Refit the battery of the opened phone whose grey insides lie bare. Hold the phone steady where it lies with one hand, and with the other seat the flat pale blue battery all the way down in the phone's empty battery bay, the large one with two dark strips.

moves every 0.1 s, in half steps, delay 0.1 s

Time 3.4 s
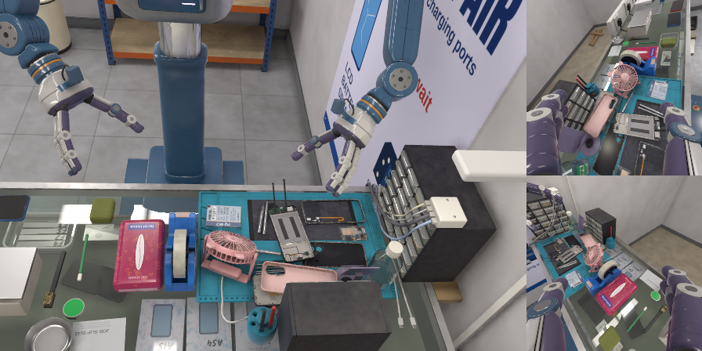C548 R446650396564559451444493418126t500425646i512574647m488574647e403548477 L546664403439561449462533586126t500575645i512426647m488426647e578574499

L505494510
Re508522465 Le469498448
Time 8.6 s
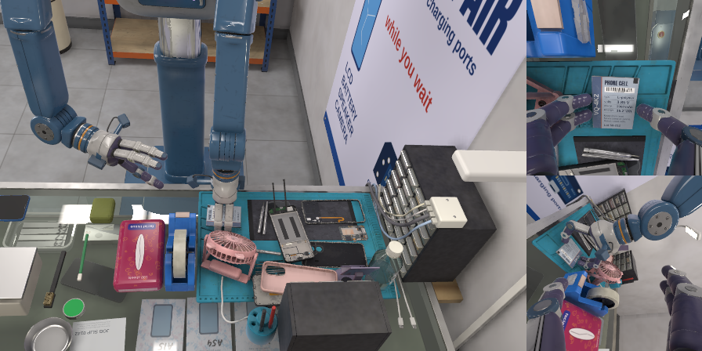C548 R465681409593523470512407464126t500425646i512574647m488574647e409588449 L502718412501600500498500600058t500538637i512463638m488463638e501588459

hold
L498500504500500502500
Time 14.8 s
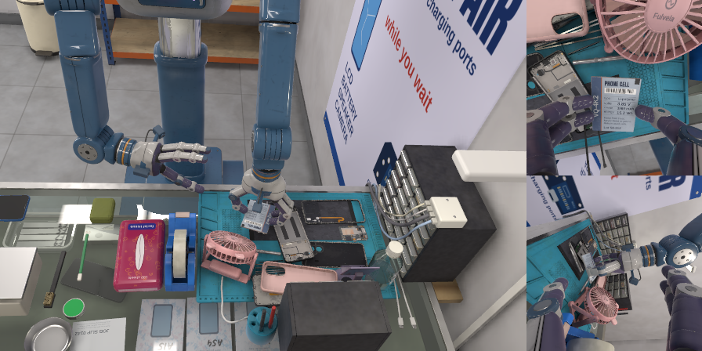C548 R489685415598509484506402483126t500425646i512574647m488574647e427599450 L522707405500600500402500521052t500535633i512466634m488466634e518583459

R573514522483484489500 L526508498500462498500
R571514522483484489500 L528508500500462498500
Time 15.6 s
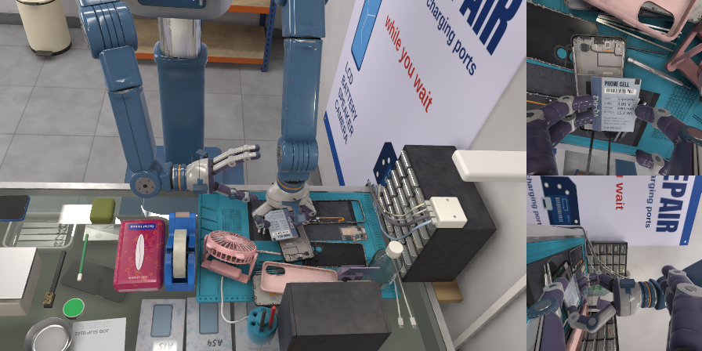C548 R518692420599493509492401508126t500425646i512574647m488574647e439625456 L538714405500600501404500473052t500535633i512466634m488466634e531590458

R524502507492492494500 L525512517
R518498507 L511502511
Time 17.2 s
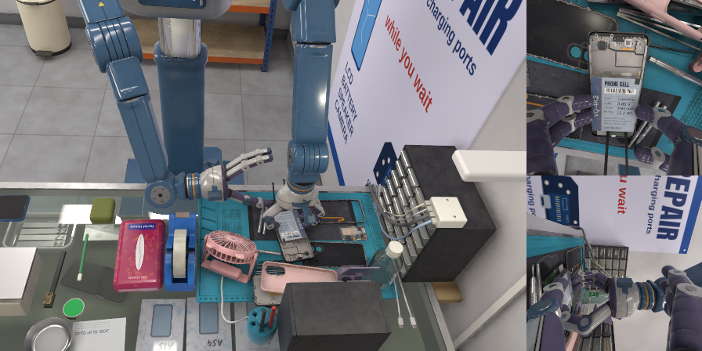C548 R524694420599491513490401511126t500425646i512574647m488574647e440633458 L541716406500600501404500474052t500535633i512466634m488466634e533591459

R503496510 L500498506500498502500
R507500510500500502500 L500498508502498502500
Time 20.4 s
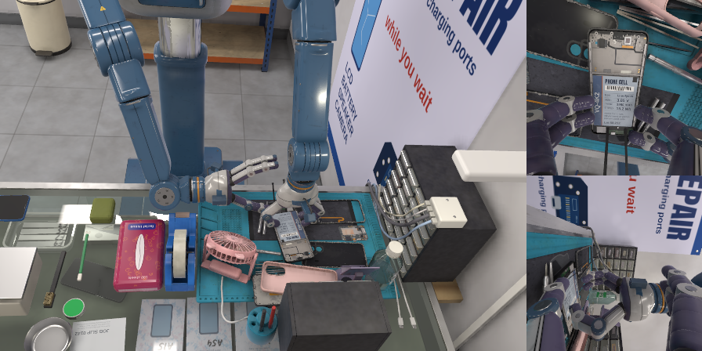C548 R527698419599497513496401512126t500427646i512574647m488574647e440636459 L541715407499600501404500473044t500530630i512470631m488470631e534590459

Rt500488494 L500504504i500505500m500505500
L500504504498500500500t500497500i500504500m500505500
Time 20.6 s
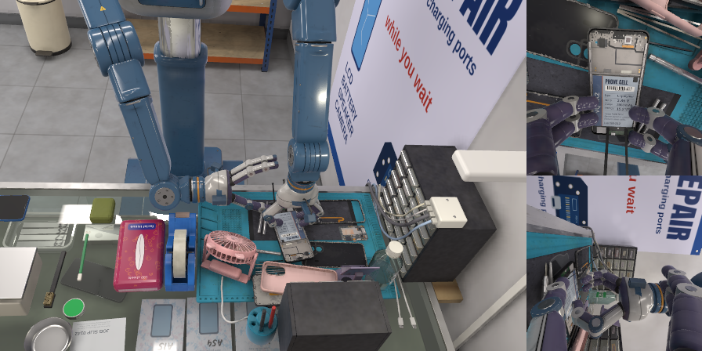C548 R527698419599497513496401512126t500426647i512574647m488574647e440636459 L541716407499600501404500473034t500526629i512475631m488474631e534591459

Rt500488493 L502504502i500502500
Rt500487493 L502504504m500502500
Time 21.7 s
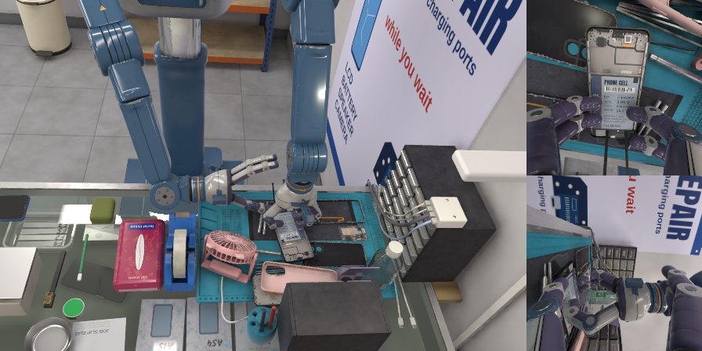C548 R527698419599497513496401512126t500425646i512574647m488574647e440636459 L541717407500600500404500473029t500524629i512477631m488477631e533592458

hold
hold
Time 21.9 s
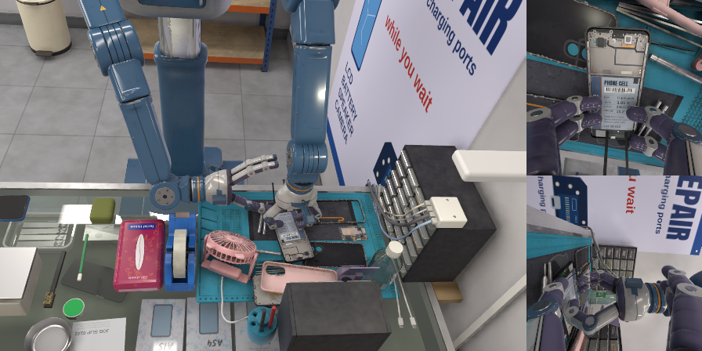C548 R527698419599497513496401512126t500425646i512574647m488574647e440636459 L541717407500600500404500473029t500524629i512477631m488477631e533592458

L502504504
L502514504
L502516502
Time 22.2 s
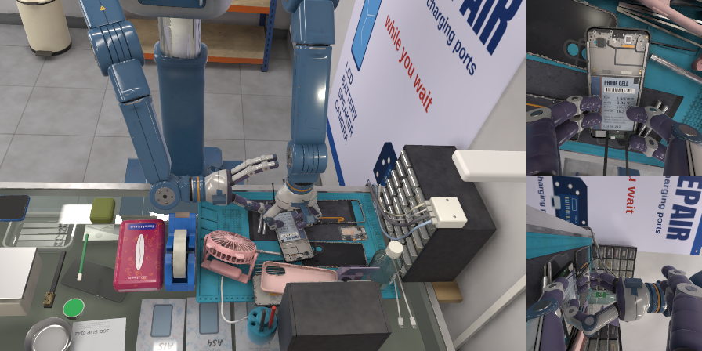C548 R527698419599497513496401512126t500425646i512574647m488574647e440636459 L541718407500600500404500473029t500524629i512477631m488477631e533593458

Rt500486493 L500512502
hold
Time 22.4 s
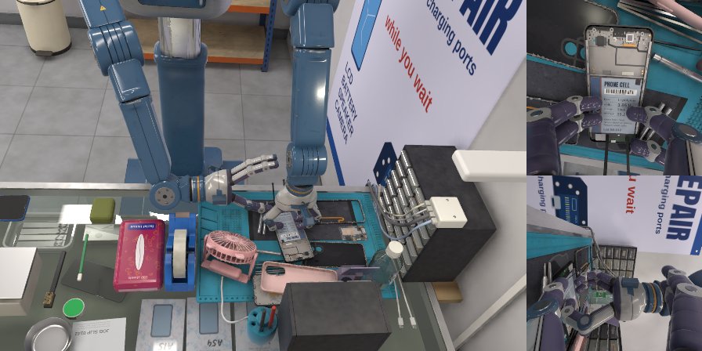C548 R527698420599497513496401512126t500425645i512574647m488574647e440636459 L541719407500600500404500473028t500523629i512478630m488478630e533594458

Lt500501501
Lt500499500i500501500m500501500
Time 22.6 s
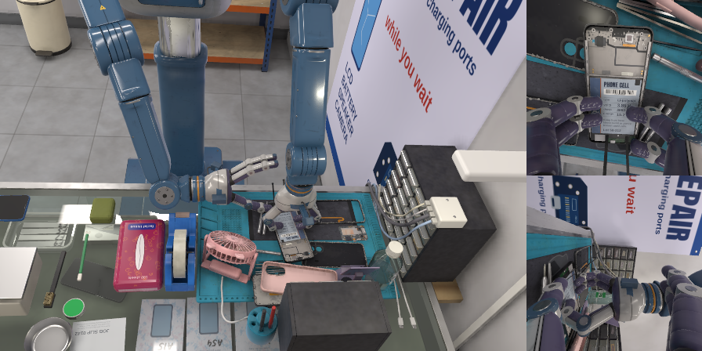C548 R526698420599497513496401512126t500425645i512574647m488574647e440636459 L541719407500600500404500473028t500523629i512478630m488478630e533594458

L502508504i500502500m500502500
hold
hold
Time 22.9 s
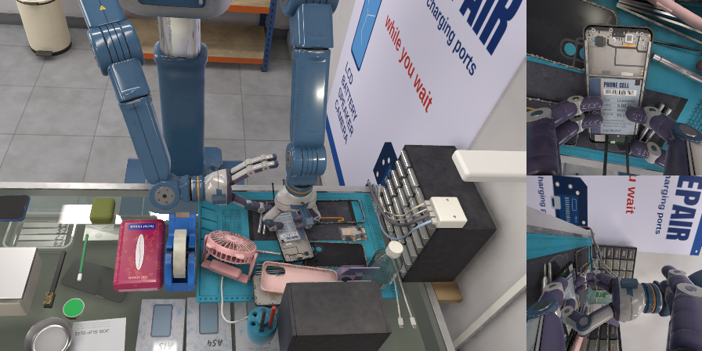C548 R526698420599497513496401512126t500425645i512574647m488574647e440636459 L541719407500600500404500474025t500522628i512480629m488480629e533594458

Li500500501m500500501
Lm500499501
Li500499501
R495492512502500500500 L502498504t500501501
R493482510502500496500 L502484504
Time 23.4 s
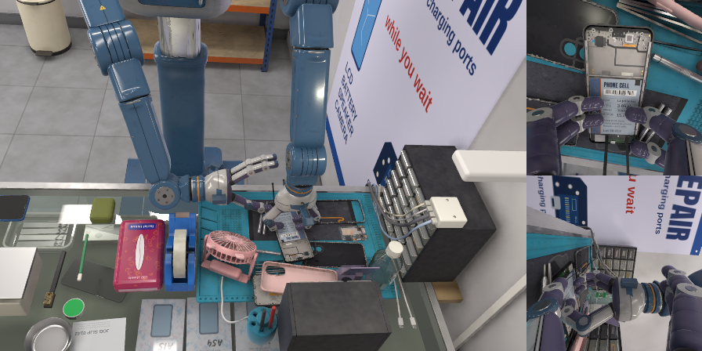C548 R526698420599497513496401512126t500425645i512574647m488574647e440636459 L541719407500600500404500474025t500522628i512479629m488480629e533594458

R487472511502500492500 L504460504t500504505i500495505m500495505
R473462512502500492500t500491495 L504438508t500519514i500478515m500478515
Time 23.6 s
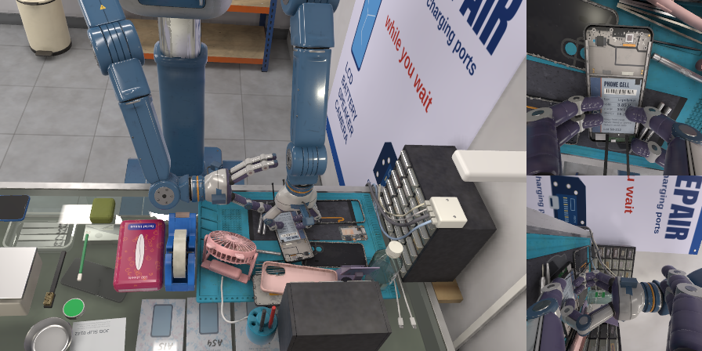C548 R526696419599495513493401512126t500419643i512574647m488574647e440634459 L541717407500600500404500474027t500523629i512479630m488479630e534590459

R457458515502500492500t500497498 L505426514496500498500t500542517i500457517m500456517
R443460517t500508504 L509418519490500497500t500542512i500458511m500458511
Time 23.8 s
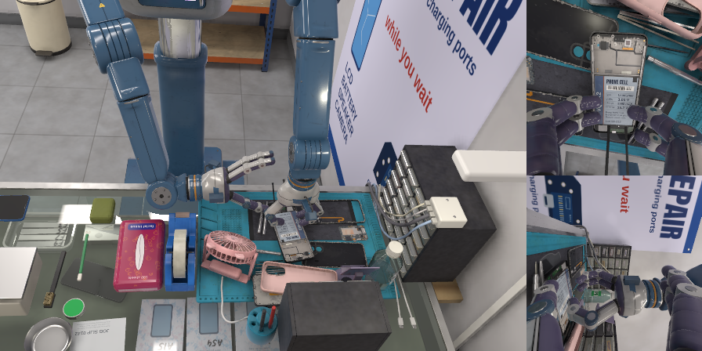C548 R524694419599493512491401511126t500413640i512574647m488574647e440632458 L541712407500600500404500473040t500529635i512472637m488472637e534587460

R433466518500498500500t500511506 L518416525486500495500t500531502
R425466515500498504500t500510505 L524420531482500493500t500515498i500486498m500487498
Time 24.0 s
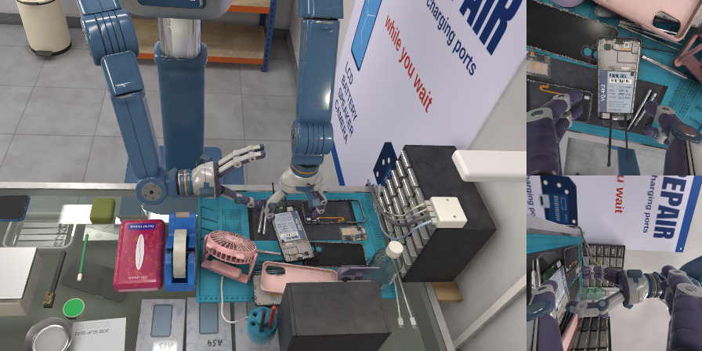C548 R518690420599491512490401511126t500415640i512574647m488574647e439625455 L542703408501600496404500474103t500560648i512440648m488439648e536578463

R425468513500498506500 L530426538479498491500
R429472512498498508500 L533436544481498491500m500496499
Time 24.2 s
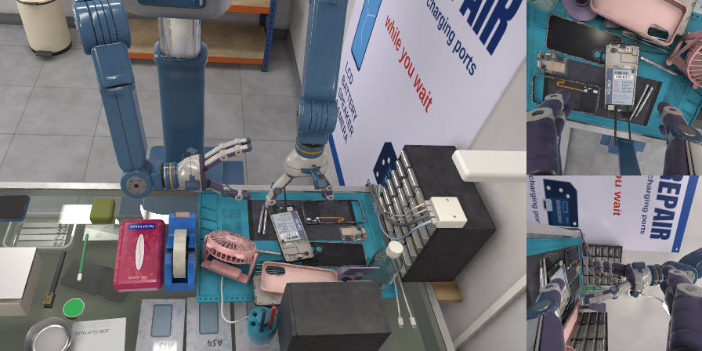C548 R510687421599493512491401511126t500422644i512574647m488574647e436618453 L544695411502599489403499474126t500572646i512429648m488430648e539569469

R441478512498498506500 L531450546484500493500
R454484509500498504500 L527462544488500493500
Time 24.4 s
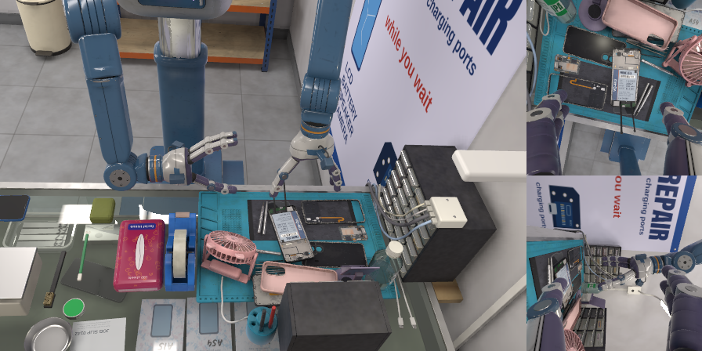C548 R502684421599496512495401511126t500424645i512574647m488574647e433611451 L547688414505598481404500473126t500575646i512427647m488427647e544562476

R474490506500498504500 L520478535492498494500
R490494503
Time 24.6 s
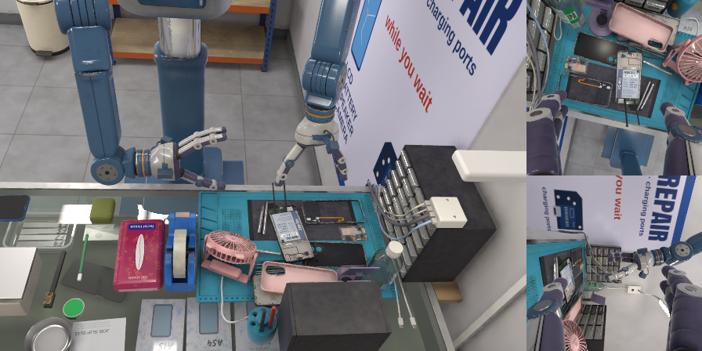C548 R496682422599498512496401511126t500424645i512574647m488574647e430608450 L549683418506597476403500474126t500575645i512426646m488426646e549558482

hold
hold
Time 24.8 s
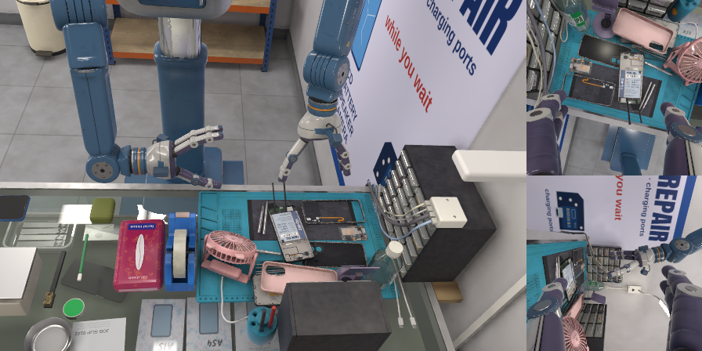C548 R495682422599499512498401512126t500424645i512574647m488574647e429607450 L550682419507596474404500473126t500575645i512426646m488426646e551558484

hold
hold
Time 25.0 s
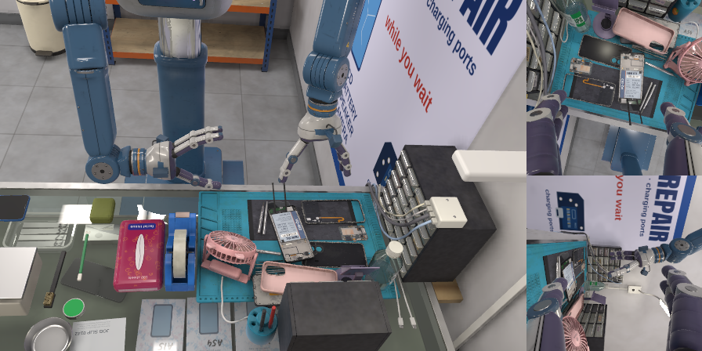C548 R495682422599499512498401512126t500424645i512574647m488574647e429607450 L550682418507596474404500473126t500575645i512426646m488426646e551558484

L503500518
L503500518
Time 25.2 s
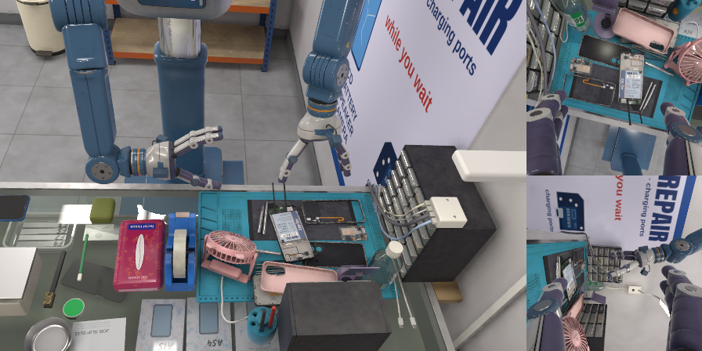C548 R495682422599499512497401512126t500424645i512574647m488574647e429607450 L550682418507596474404500473126t500575645i512426646m488426646e551558484

L503502518
L503502516
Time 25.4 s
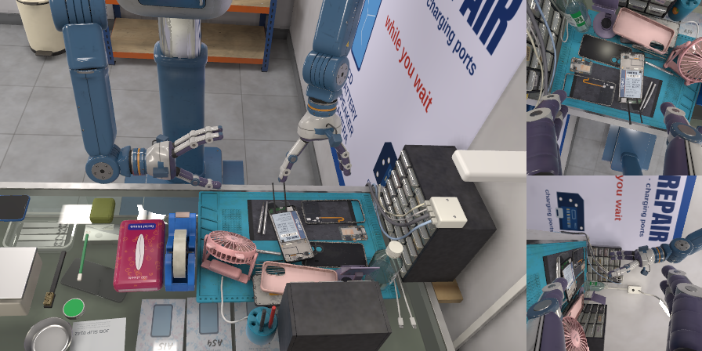C548 R495682422599499512497401512126t500424645i512574647m488574647e429607450 L550682419507596474404500473126t500575645i512426646m488426646e551557484

hold
hold
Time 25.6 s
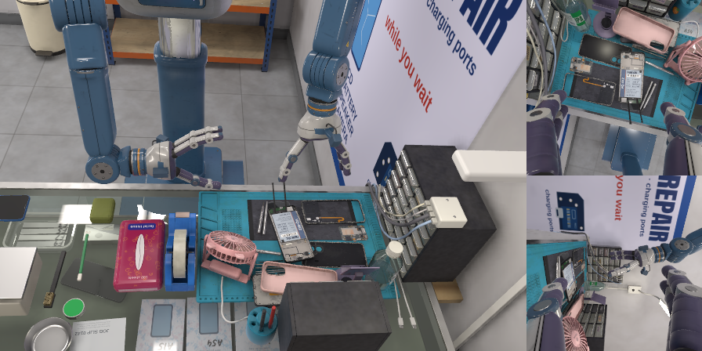C548 R495682422599499512497401512126t500424645i512574647m488574647e429607450 L550682419507596474404500473126t500575645i512426646m488426646e551557485

hold
hold
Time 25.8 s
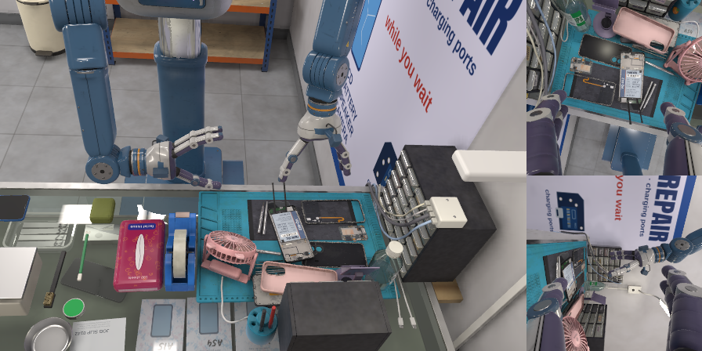C548 R495682422599499512497401512126t500424645i512574647m488574647e429607450 L550682419507596474404500473126t500575645i512426646m488426646e551557485

hold
hold
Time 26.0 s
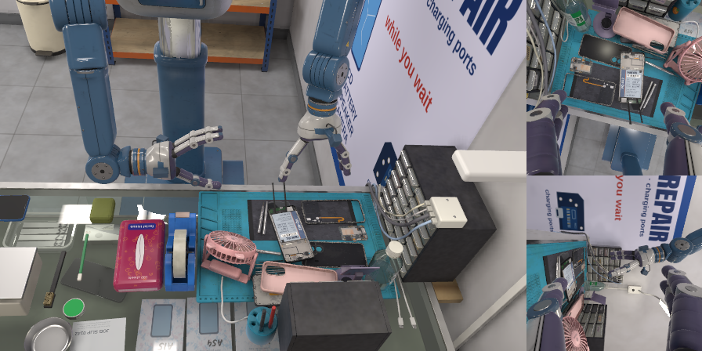C548 R495682422599499512497401512126t500424645i512574647m488574647e429607450 L550682419507596474404500473126t500575645i512426646m488426646e551557485

hold
hold
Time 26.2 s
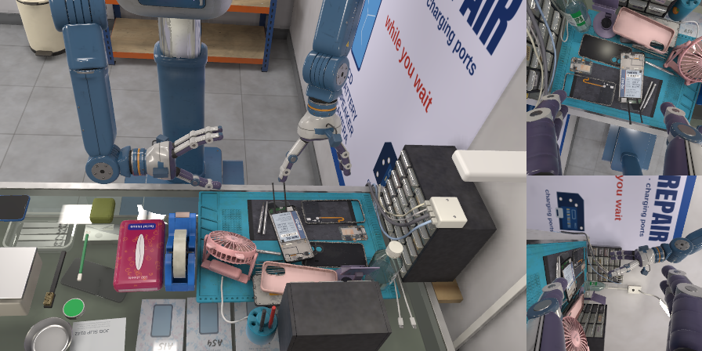C548 R495682422599499512497401512126t500424645i512574647m488574647e429607450 L550682419507596474404500473126t500575645i512426646m488426646e551557485

done
